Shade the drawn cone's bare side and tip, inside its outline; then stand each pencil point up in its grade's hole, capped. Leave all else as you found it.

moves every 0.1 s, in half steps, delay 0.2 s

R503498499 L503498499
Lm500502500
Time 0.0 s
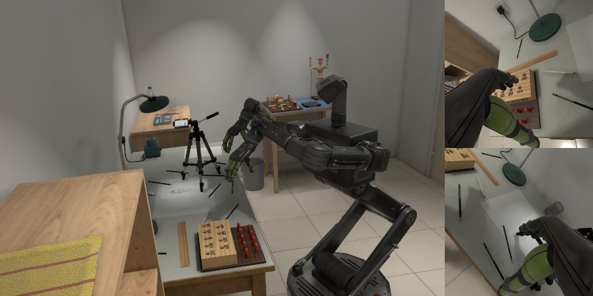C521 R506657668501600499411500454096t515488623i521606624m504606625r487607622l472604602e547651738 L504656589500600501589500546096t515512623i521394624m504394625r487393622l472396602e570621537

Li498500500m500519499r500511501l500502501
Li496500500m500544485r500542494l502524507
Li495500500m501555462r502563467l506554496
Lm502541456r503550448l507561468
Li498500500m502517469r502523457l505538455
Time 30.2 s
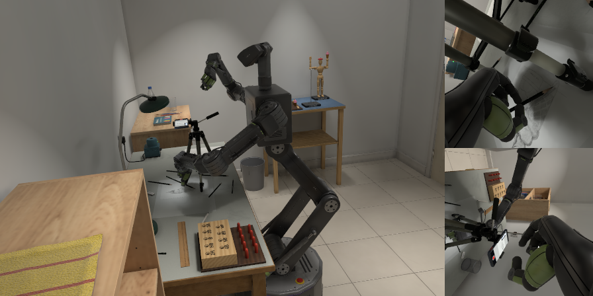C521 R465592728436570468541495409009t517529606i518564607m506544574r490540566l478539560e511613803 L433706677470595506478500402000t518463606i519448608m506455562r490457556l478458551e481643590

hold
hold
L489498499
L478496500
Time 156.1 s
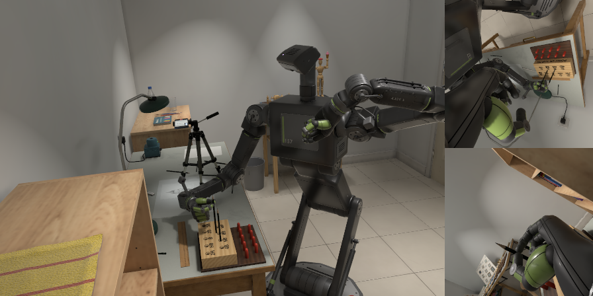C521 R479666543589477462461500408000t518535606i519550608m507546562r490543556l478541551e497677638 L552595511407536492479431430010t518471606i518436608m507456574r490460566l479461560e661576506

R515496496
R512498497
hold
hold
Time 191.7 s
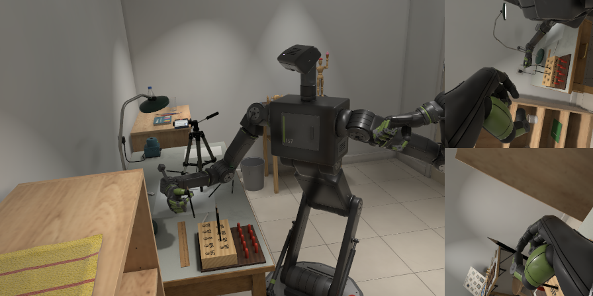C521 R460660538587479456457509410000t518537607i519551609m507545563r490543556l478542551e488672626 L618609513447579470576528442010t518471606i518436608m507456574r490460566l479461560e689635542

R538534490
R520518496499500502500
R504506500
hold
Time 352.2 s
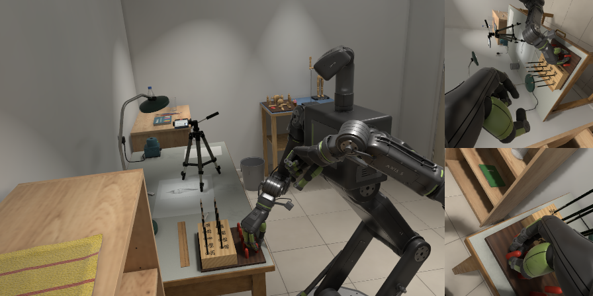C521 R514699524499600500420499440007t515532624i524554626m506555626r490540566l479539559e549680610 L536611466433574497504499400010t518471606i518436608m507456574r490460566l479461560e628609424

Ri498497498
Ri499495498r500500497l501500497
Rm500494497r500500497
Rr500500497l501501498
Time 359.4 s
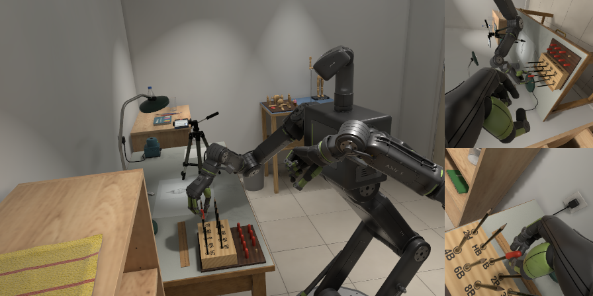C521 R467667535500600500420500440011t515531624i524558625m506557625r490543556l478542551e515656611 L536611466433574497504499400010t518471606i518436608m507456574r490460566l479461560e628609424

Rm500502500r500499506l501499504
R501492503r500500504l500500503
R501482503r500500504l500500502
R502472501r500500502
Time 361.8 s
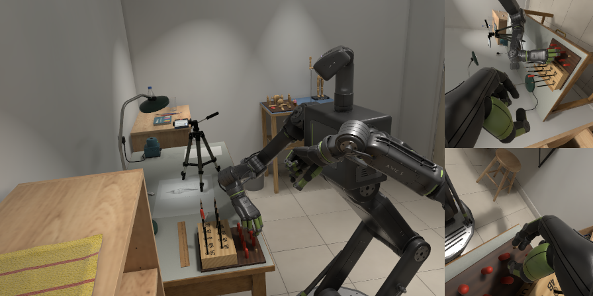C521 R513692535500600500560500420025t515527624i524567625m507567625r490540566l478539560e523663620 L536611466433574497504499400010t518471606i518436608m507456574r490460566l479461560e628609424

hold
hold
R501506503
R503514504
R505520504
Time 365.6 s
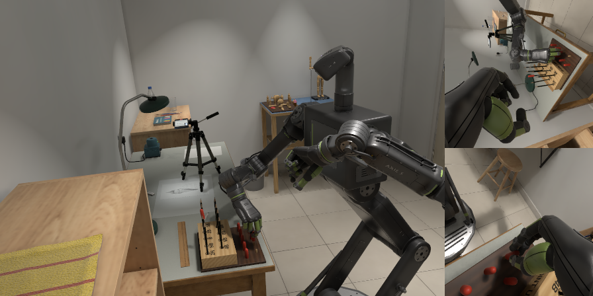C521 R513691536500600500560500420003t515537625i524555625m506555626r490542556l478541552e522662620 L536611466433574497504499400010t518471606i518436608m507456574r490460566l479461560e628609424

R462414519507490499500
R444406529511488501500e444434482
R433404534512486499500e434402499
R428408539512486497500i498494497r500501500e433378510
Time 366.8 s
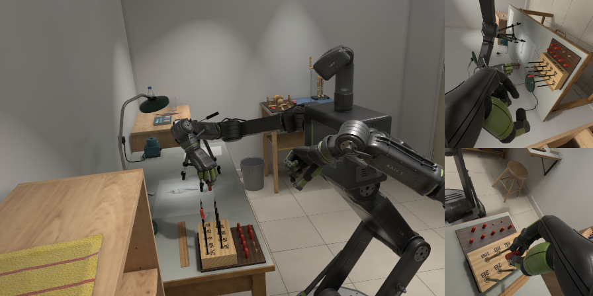C521 R471647555500600506567504426003t515537625i523555625m506555626r490543556l478542551e500618622 L536611466433574497504499400010t518471606i518436608m507456574r490460566l479461560e628608424

R490522506496506503500t501513496i499493497
R499506502499502502500t500511497i498495498m499494497
Rt500510497i498495498m500493497
hold
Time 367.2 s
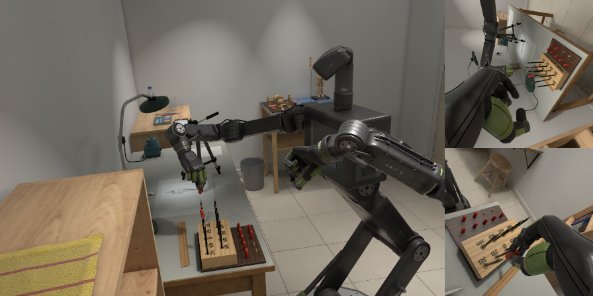C521 R465652558500600500560500420002t515537624i524554625m505555625r490543556l478542551e501621624 L536611466433574497504499400010t518471606i518436608m507456574r490460566l479461560e628608424

hold
hold
R502500501
R502504501
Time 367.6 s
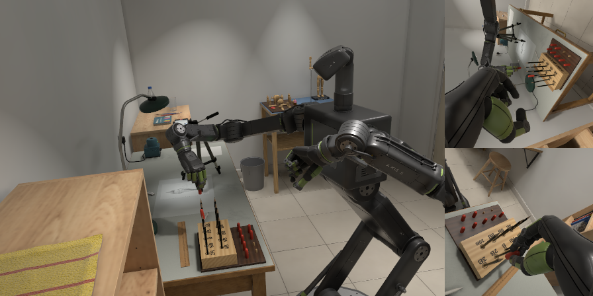C521 R465652558500600500560500420003t515537625i523554625m506555626r490543556l478542551e501621624 L536611466433574497504499400010t518471606i518436608m507456574r490460566l479461560e628608424

R501508503
R501510503
R503510504
R503510504
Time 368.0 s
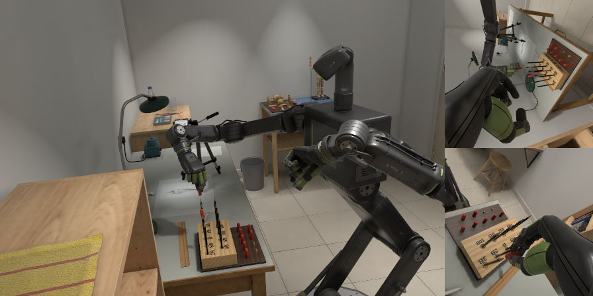C521 R465653558500600500560500420003t515537625i523554625m506555626r490543556l478542551e501621624 L536611466433574497504499400010t518471606i518436608m507456574r490460566l479461560e628608424

R501510503
R501510503
R501508503
R501508503
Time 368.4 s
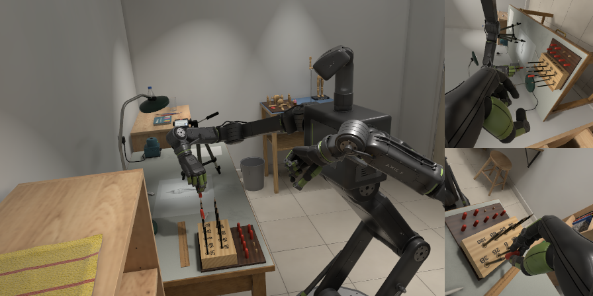C521 R465656558500600500560500420003t515537625i523554625m506555626r490543556l478542551e501623625 L536611466433574497504499400010t518471606i518436608m507456574r490460566l479461560e628608424

R501510503
R502510501
R502510501
R501510503
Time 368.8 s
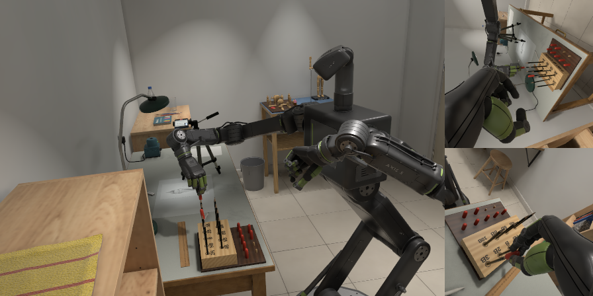C521 R465658558500600500560500420003t515537625i523554625m506555626r490543556l478542551e502624625 L536611466433574497504499400010t518471606i518436608m507456574r490460566l479461560e628608424

R501510503
R502508501
R502508501
R501510503
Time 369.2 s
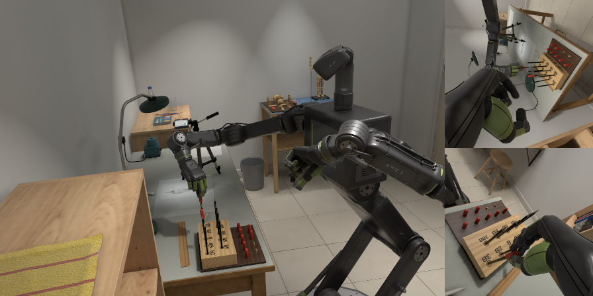C521 R465661558500600500560500420003t515537625i523554625m506555626r490543556l478542551e502625625 L536611466433574497504499400010t518471606i518436608m507456574r490460566l479461560e628608424

R501510503
R504510502
R504508502
R501506503
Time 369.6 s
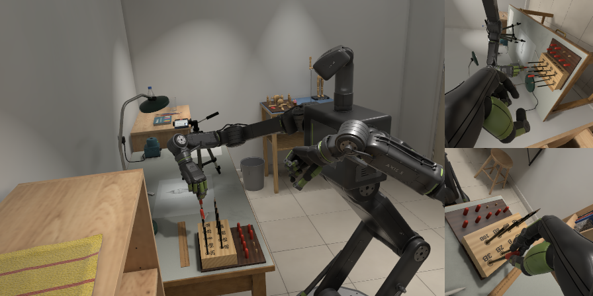C521 R465664558500600500560500420003t515537625i523554625m506555626r490543556l478542551e502626625 L536611466433574497504499400010t518471606i518436608m507456574r490460566l479461560e628608424

R501504503
R502504501
hold
R501502503
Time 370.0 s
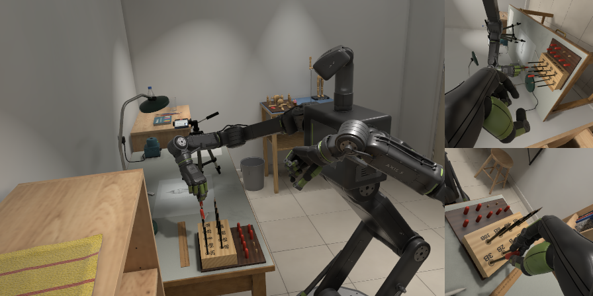C521 R465665558500600500560500420003t515537625i523554625m506555626r490543556l478542551e502627625 L536611466433574497504499400010t518471606i518436608m507456574r490460566l479461560e628608424

R501498503
hold
hold
Rt499510496m500493495
hold
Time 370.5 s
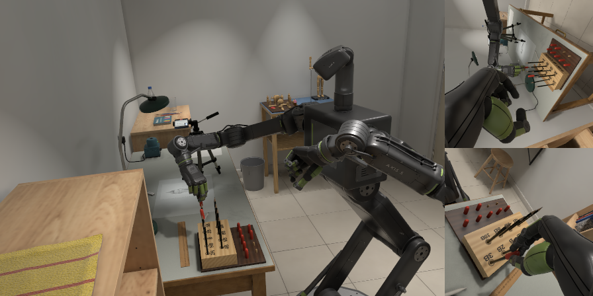C521 R465665558500600500560500420003t515537625i523554625m506555626r490543556l478542551e502627625 L536611466433574497504499400010t518471606i518436608m507456574r490460566l479461560e628608424

hold
Rt500506498i500497499m500496498
Rt501501500i500499500m500499500
Rt501498500i500502500m500502500
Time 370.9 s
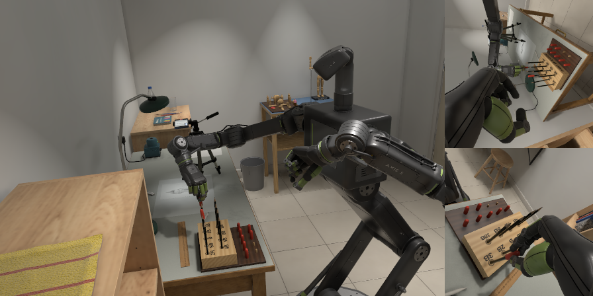C521 R465665558500600500560500420003t514536624i523554625m506555625r490543556l478542551e502627625 L536611466433574497504499400010t518471606i518436608m507456574r490460566l479461560e628608424

Rt500496500i500504500m500504500
Rt500492500i500510500m500510500r500499502l500499501
Rt500492500i500511500m500510500r500497503l500499504
Rt500495500i500508500m500507500r500497505l500499503
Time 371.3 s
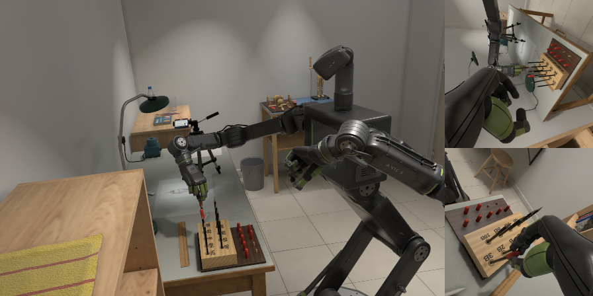C521 R465665558500600500560500420010t514533624i524557625m506558625r490543556l478542551e502627625 L536611466433574497504499400010t518471606i518436608m507456574r490460566l479461560e628608424

Ri500503500m500502500r500499506l501499505
hold
Rr500500502l500500503
R502494501r500500502l500500502
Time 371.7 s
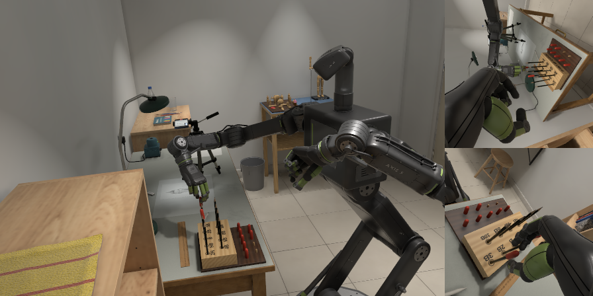C521 R465665558500600500560500420025t514527624i524566625m506567625r490540561l478540555e502627625 L536611466433574497504499400010t518471606i518436608m507456574r490460566l479461560e628608424

R502484501r500500502
R502474501t501501500r500500502
R503466504l501500501
R513462502r500500501
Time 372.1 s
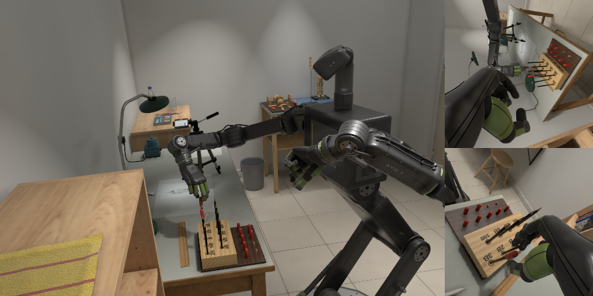C521 R465664558500600500560500420025t514527624i524566625m506567625r490540565l478540558e502627625 L536611466433574497504499400010t518471606i518436608m507456574r490460566l479461560e628608424

R529460499498502499500
R555468496496506500500l500499501
R585484494496508500500
R604506492498506499500
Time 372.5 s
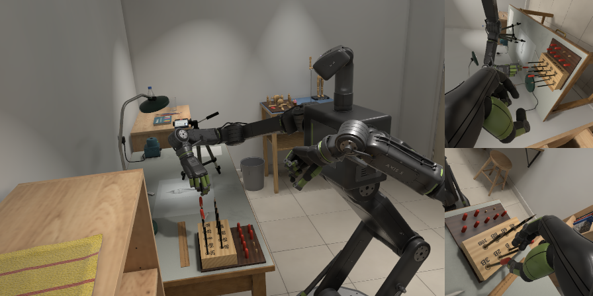C521 R467656557500600499560499420024t515527624i524566625m506567625r490540566l479540559e502625627 L536611466433574497504499400010t518471606i518436608m507456574r490460566l479461560e628608424

R604532492504502497500e523522540
R592556489506500496500
R576578481505498498500
R567590477502496501500
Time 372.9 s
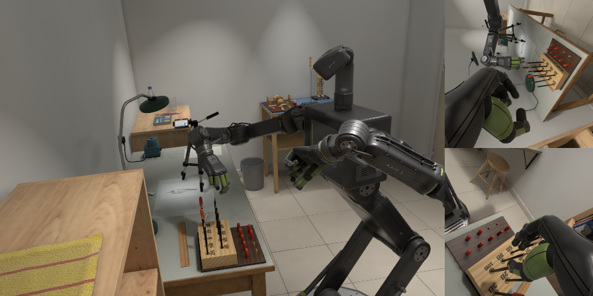C521 R488657556500600498556499417024t515527624i524566625m506567625r490540566l479539560e507629637 L536611466433574497504499400010t518471606i518436608m507456574r490460566l479461560e628608424

R566588474499496502500
R562582477497496501500
R552574480498496499500
R537564487500496500500
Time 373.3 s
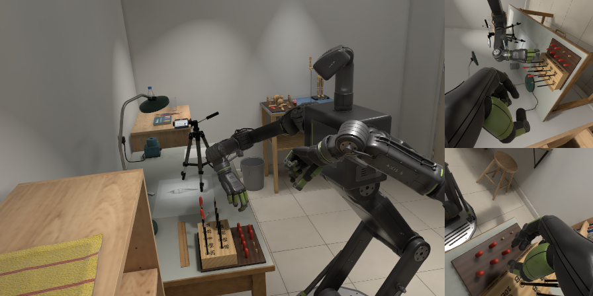C521 R503676550500600500558501418024t515527624i524566625m506567625r490540566l479539560e512638638 L536611466433574497504499400010t518471606i518436608m507456574r490460566l479461560e628608424

R520552494
R510538498
hold
R501502503500500500500
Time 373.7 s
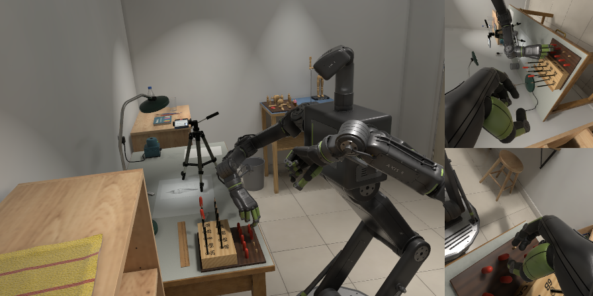C521 R512691547500600500560500420024t515527624i524566625m506567625r490540566l479539560e516646637 L536611466433574497504499400010t518471606i518436608m507456574r490460566l479461560e628608424

hold
hold
R501508503
R501518503
R501524503
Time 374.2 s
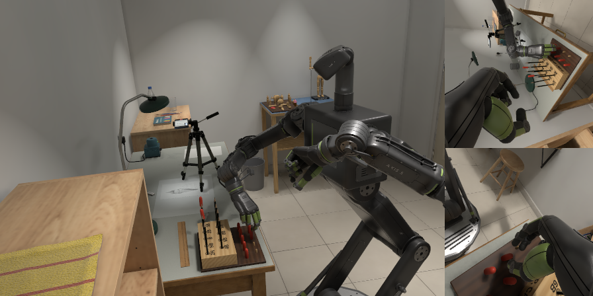C521 R512692547500600500560500420024t515527624i524566625m506567625r490540566l479539560e516646637 L536611466433574497504499400010t518471606i518436608m507456574r490460566l479461560e628608424

R501522503
R501516503
R501510503
R502506501
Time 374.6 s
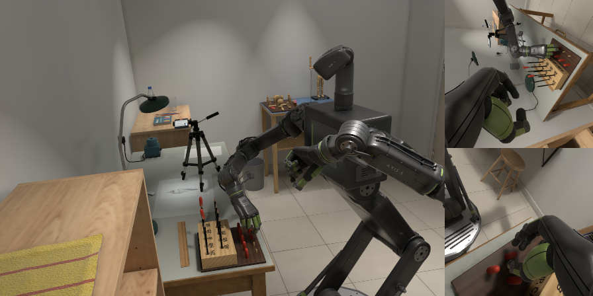C521 R512698547500600500560500420024t515527624i524566625m506567625r490540566l479539560e517648636 L536611466433574497504499400010t518471606i518436608m507456574r490460566l479461560e628608424

hold
hold
R501498503t500505500i500496500m500496500
hold
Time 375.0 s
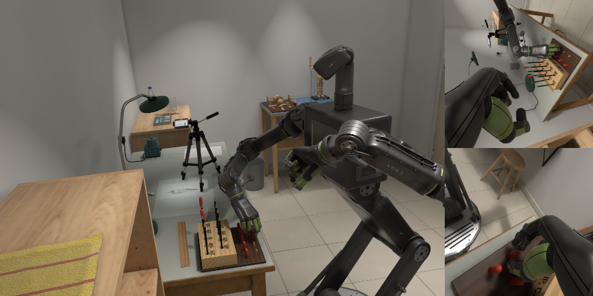C521 R512699547500600500560500420024t515527624i524566625m506567625r490540566l479539560e517649636 L536611466433574497504499400010t518471606i518436608m507456574r490460566l479461560e628608424

Rt500505500i500496500m500496500
Rt500505500i500496500m500496500
Rt500504500i500496500m500496500
Rt500504500i500496500m500496500
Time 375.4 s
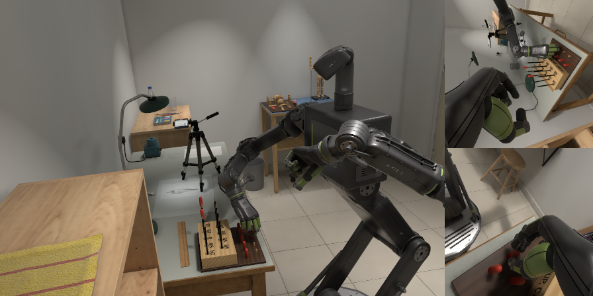C521 R512699547500600500560500420013t515533624i524561625m506562625r490540566l479539560e517649636 L536611466433574497504499400010t518471606i518436608m507456574r490460566l479461560e628608424

Rt499505500i500495500m500496500
Ri500495500m500495500
Rt499500500i500495500m500501500
Rt500505498i499499499m500498499
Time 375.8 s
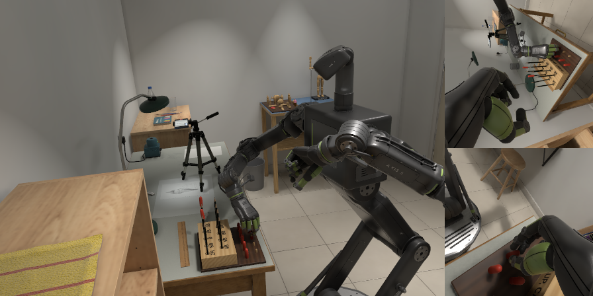C521 R512699547500600500560500420005t515537625i524556626m506558626r490540566l479539560e517649636 L536611466433574497504499400010t518471606i518436608m507456574r490460566l479461560e628608424

Rt501512496i499497498m500496498r500500498l500501498
Rt502514495i499497498m500494497r500500497l501500497
Rt502512496l501501497
Ri499495498m499493497r500500497l501501497
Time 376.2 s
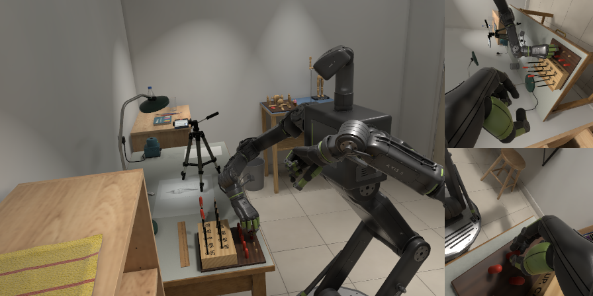C521 R512699547500600500560500420004t515538624i524556625m506558625r490540564l479539558e517649636 L536611466433574497504499400010t518471606i518436608m507456574r490460566l479461560e628608424

Rt501510497r500500497
Rt500510497l500500498
Rr500500497l500500498
R501496503
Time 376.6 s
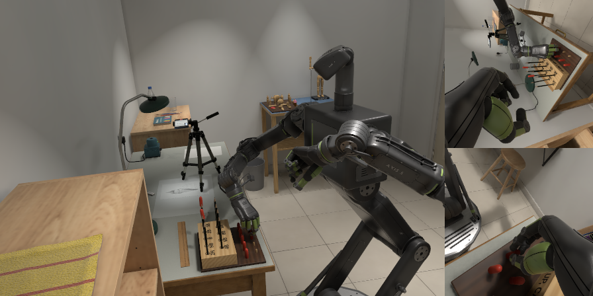C521 R512699547500600500560500420003t516539624i524555625m506557625r490540561l479540555e517649636 L536611466433574497504499400010t518471606i518436608m507456574r490460566l479461560e628608424

R501492503m500495498r500501497l500501498
R502484501
R502476501
R501470503r500501498l500501498
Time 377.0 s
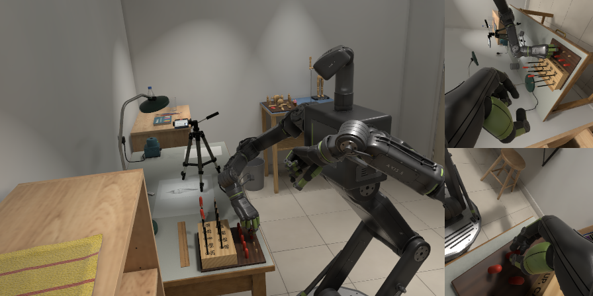C521 R512698547500600500560500420002t516539624i524555625m506558625r490541558l478541553e517648637 L536611466433574497504499400010t518471606i518436608m507456574r490460566l479461560e628608424

R501462503
R499452502e486478502
R492434503498500499500r499502499e484470506
R480418508496502498500
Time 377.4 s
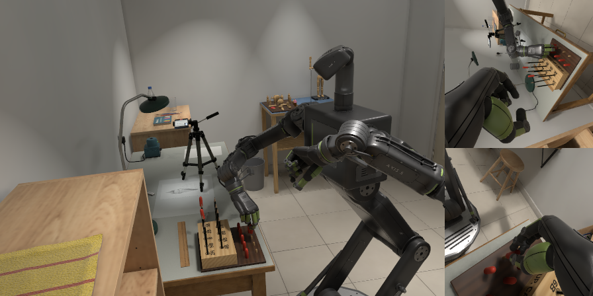C521 R512690547500600500560500420002t516539624i524555625m506558625r490542556l478542551e515645637 L536611466433574497504499400010t518471606i518436608m507456574r490460566l479461560e628609424

R454408518495504496500
R428404521496504494500
R421398513500498496500t499511496m500494497
R421396502504494497500t499510497
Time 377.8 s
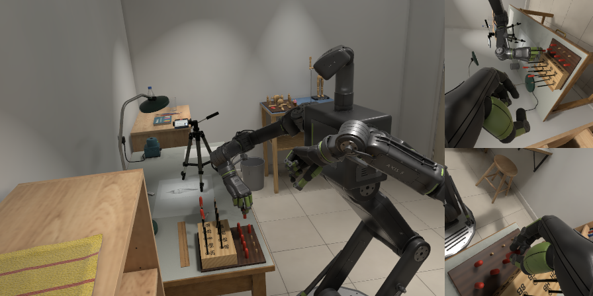C521 R504673549502600498558497419002t516539624i524555625m506558625r490543556l478542551e512639638 L536611466433574497504499400010t518471606i518436608m507456574r490460566l479461560e628608424

R414406499502494501500t499511496m500493497
R406422497500496504500t500512496
R404446492t500514495i498494498m500492496
R409470485500502504500e477458438
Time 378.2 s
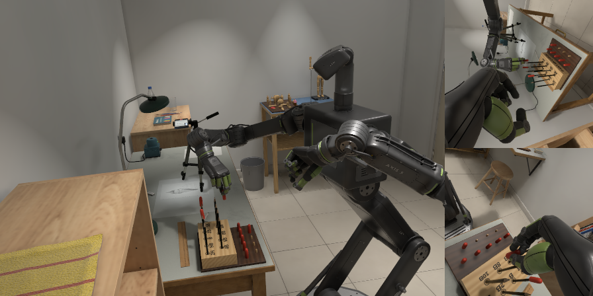C521 R485653550503600499561497421002t515539624i524555625m506558625r490543556l478542551e505629630 L536611466433574497504499400010t518471606i518436608m507456574r490460566l479461560e628608424

R433500488e485472453
R458522491502502505500
R482520496
R496506500
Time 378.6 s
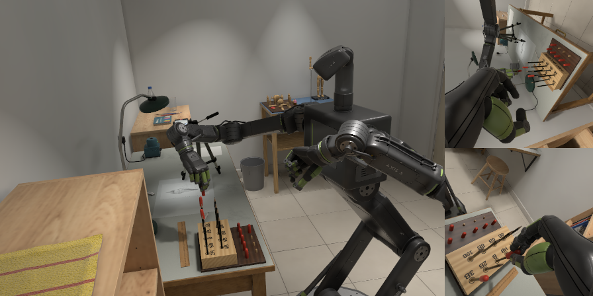C521 R467650547501600500560500420002t515539624i523555625m506558625r490543556l478542551e499620617 L536611466433574497504499400010t518471606i518436608m507456574r490460566l479461560e628609424

hold
R503500504
hold
R501498503
